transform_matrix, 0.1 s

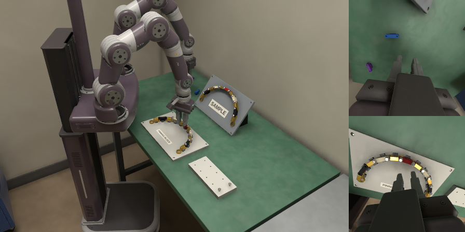R 351 -62 920, -1 0 -100, 86 -51 -1, 22. L 393 286 954, 0 0 -100, -80 -60 0, 26. Base. Camera 267 -1169 1753, 4 81 -59, 100 -4 1
right matrix: 0.507 0.862 -0.006 0.351 0.862 -0.506 0.004 -0.062 0.000 -0.008 -1.000 0.920; gripper: 0.022
left matrix: 0.604 -0.797 -0.004 0.393 -0.797 -0.604 0.002 0.286 -0.004 0.002 -1.000 0.954; gripper: 0.026
base: 0.000 0.000 0.000

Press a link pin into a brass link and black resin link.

right matrix: 0.507 0.862 -0.003 0.379 0.862 -0.507 -0.006 -0.122 -0.007 0.001 -1.000 0.920
left matrix: 0.604 -0.797 -0.004 0.393 -0.797 -0.604 0.003 0.286 -0.005 0.002 -1.000 0.954
